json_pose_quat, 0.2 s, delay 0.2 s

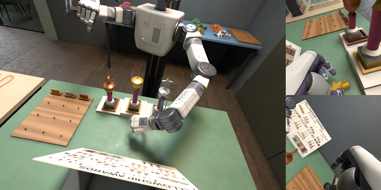R 538 -129 1171, 40 -2 -92, 75 58 31, 22, tips 15 21 124, 15 73 126, 6 43 74, -10 40 66, -21 39 59. L 640 209 841, -36 -18 -92, -46 89 0, 20, tips 15 -21 124, 16 -68 124, 6 -43 74, -10 -40 65, -21 -39 59. Base. Camera 1009 351 1417, -67 -26 -69, -46 88 12
{"right": {"position": [0.538, -0.129, 1.171], "rotation": [0.188, 0.450, 0.869, 0.083], "gripper": 0.022, "thumb": [0.015, 0.021, 0.124], "index": [0.015, 0.073, 0.126], "middle": [0.006, 0.043, 0.074], "ring": [-0.010, 0.040, 0.066], "little": [-0.021, 0.039, 0.059]}, "left": {"position": [0.640, 0.209, 0.841], "rotation": [0.200, 0.230, -0.951, 0.048], "gripper": 0.020, "thumb": [0.015, -0.021, 0.124], "index": [0.016, -0.068, 0.124], "middle": [0.006, -0.043, 0.074], "ring": [-0.010, -0.040, 0.065], "little": [-0.021, -0.039, 0.059]}, "base": [0.000, 0.000, 0.000]}

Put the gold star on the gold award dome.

{"right": {"index": [0.015, 0.072, 0.126], "middle": [0.006, 0.043, 0.073], "little": [-0.022, 0.039, 0.059]}, "left": {"position": [0.641, 0.209, 0.837], "rotation": [0.194, 0.231, -0.952, 0.047], "gripper": 0.021, "thumb": [0.016, -0.021, 0.124], "index": [0.015, -0.073, 0.125], "middle": [0.006, -0.043, 0.075], "ring": [-0.010, -0.041, 0.067]}}
